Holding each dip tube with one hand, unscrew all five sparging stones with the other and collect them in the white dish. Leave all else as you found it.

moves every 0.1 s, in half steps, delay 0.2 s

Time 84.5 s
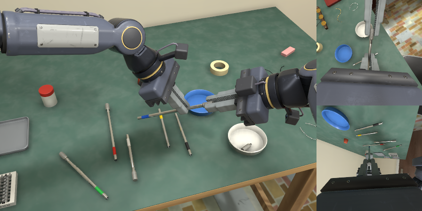C544 R526621375421553531492541409011e555569282 L514630380555584497472514405006e415556347

R501496498593438463500
R501496498561462477500
hold
R501496498505498498500
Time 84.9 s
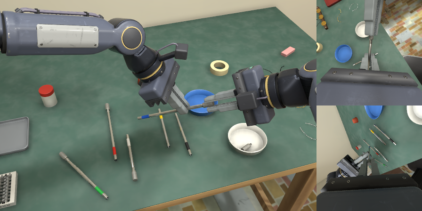C544 R526621375421553531536581454011e557573281 L514630380554584497472514405006e415556347

hold
hold
R500498500500502500510
R500498500500502500508
hold
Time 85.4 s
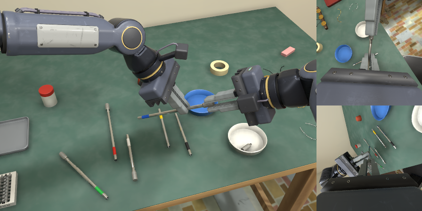C544 R526621375421553531538582457011e558573280 L514630380554584497472514405006e415556347

R499496497
R497498497492504503500
R496498498459526517500
R496498498425552530500
